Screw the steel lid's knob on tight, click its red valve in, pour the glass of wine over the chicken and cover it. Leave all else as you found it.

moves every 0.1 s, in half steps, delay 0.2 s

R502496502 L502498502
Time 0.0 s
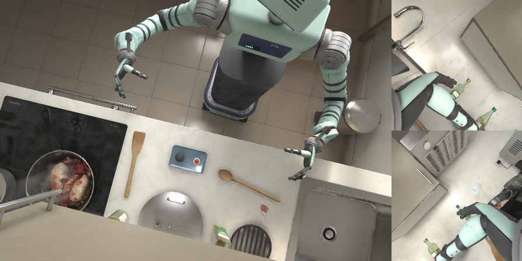C585 R446700308568483428426486434081t513490603i518589604m503590605e463758403 L583709237402483488487507599081t513510603i518411604m503411605e661764308

hold
R502492506498498496500
R504486512496494488500e500498506
R504478516494492478500e498492514
R504472522492488470500e500492516
R502464530489484462500e500492518 L502496502
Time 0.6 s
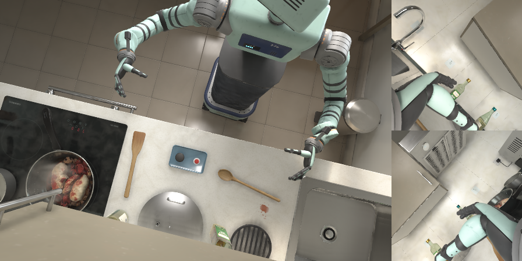C585 R446698309568477431428490432081t513490603i518589604m503590605e463757405 L583709237402484488487507599081t513510603i518411604m503411605e661764308

R498458534487480452500e500488522
R497454538487478444500e500486526
R493450542487474436500e500484530
R485450546485470428500e500482532
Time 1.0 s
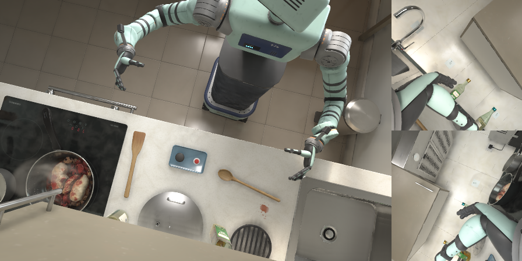C585 R445689316565450442437507423081t513490603i518589604m503590605e463754410 L583708237402483488487507599081t513510603i518411604m503411605e661764308

R477450546485466422500e502480532
R471452546487462414500e502476532
R465458545487460408500e503474536
R459468539487458402500e503470536
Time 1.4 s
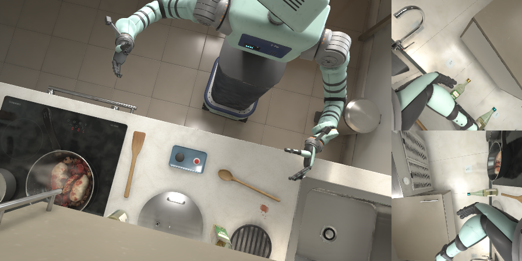C585 R440677327536415461468528409081t513490603i518589604m503590605e463749418 L583708237402483488487507599081t513510603i518411604m503411605e661764308

R454480529489454396500e502468534
R454492521490452392500e502464534
R458504513490452390500e502462534
R466516502492452386500
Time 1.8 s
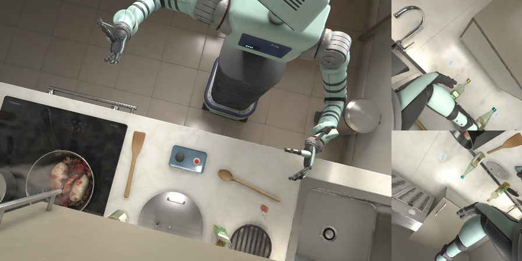C585 R428672334475408470523524406081t513490603i518589604m503590605e464741427 L583709237402484488487507599081t513510603i518411604m503411605e661764308

R476530494494452382500
R490542488496454382500
R502550486500458384500
R506562488508470392500e504460524
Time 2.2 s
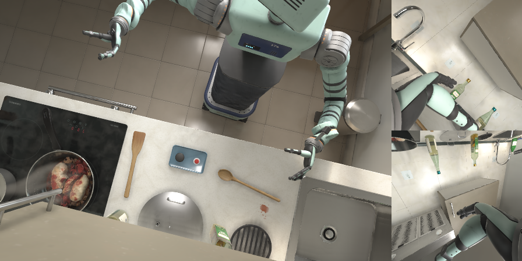C585 R419679333424455453560479422081t513490603i518589604m503590605e465732434 L583709237402484488487507599081t513510603i518411604m503411605e661764308

R500582496519484410500e508480518
R504594506529488426500e510486514
R516592512533488434500e512486518
R532582516529484436500e512488516
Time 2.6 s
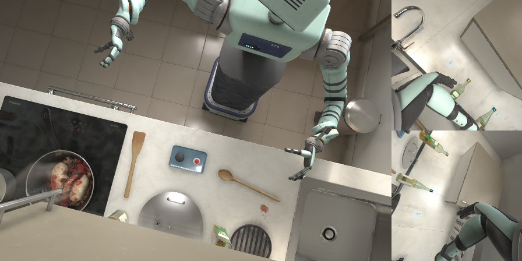C585 R419698331425522438543445428081t513490603i518589604m503590605e466726438 L583709237402483488487507599081t513510603i518411604m503411605e661764308

R544572521525482436500e514486518
R550558523519482438500e512486514
R552544523515482442500
R550530521513482448500
